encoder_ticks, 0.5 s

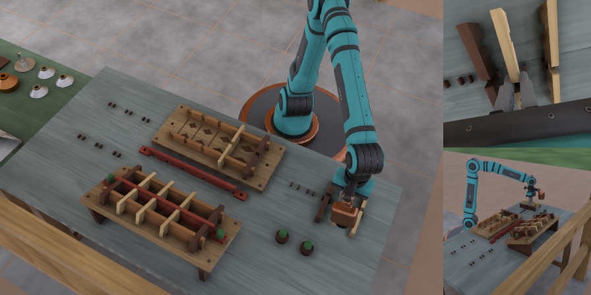R joints -50 5 104 0 71 33, 469 485 53, 0 0 -100, -29 96 0, 11. Camera 1168 652 1175, -41 -42 -81, -71 70 0
1480,2103,3226,2047,2860,2422,11

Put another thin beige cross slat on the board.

1609,2020,3261,2047,2907,2292,0
